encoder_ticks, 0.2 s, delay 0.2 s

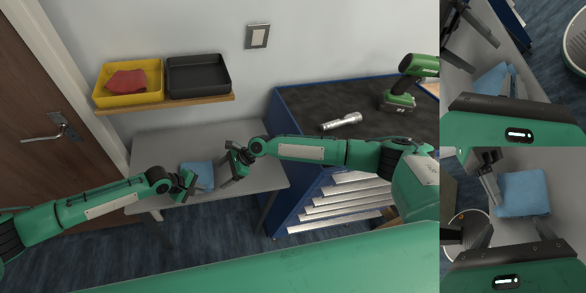R joints 54 42 -88 94 97 -40 -56, 531 -91 825, -1 66 -75, 100 1 -1, 90. L joints 46 33 -84 99 59 -39 -75, 494 -7 804, 13 -62 -77, -62 56 -55, 10. Torso joints 735. Base. Camera 130 -14 1520, 61 -11 -78, -18 -98 0
2664,2530,1051,3114,3151,1590,1411,90,2568,2425,1091,3179,2723,1601,1192,10,735,0,0,2048

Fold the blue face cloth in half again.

2664,2530,1051,3114,3151,1590,1411,90,2567,2430,1091,3185,2722,1602,1192,10,735,0,0,2048
